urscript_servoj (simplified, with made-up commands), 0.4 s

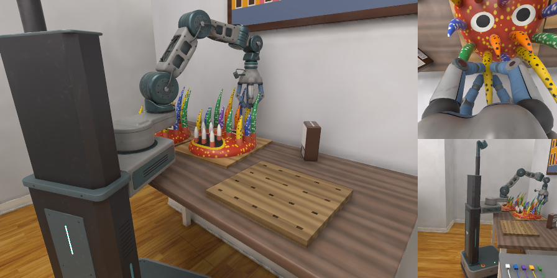R joints 5 31 30 81 4 73 -56, 567 -273 981, -5 1 -100, 95 29 -5, 21, tips 0 -19 156, 20 0 157, 0 22 157, -20 0 157. Torso joints 587. Base. Camera -567 -506 1203, 88 34 -32, 35 -94 -3
servoj([0.0859, 0.5387, 0.5199, 1.4068, 0.0658, 1.2668, -0.9854])
rq_move(221)
set_thumb([0.000, -0.019, 0.156])
set_index([0.020, 0.000, 0.157])
set_middle([0.000, 0.022, 0.157])
set_ring([-0.020, 0.000, 0.157])
set_torso([0.587])
set_base([0.000, 0.000, 0.0000])

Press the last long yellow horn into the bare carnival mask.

servoj([0.1194, 0.5001, 0.4724, 1.2692, 0.0182, 1.3983, -0.9356])
rq_move(203)
set_thumb([0.000, -0.026, 0.156])
set_index([0.026, 0.000, 0.157])
set_middle([0.000, 0.026, 0.158])
set_ring([-0.026, 0.000, 0.157])
set_base([0.000, 0.000, 0.0002])
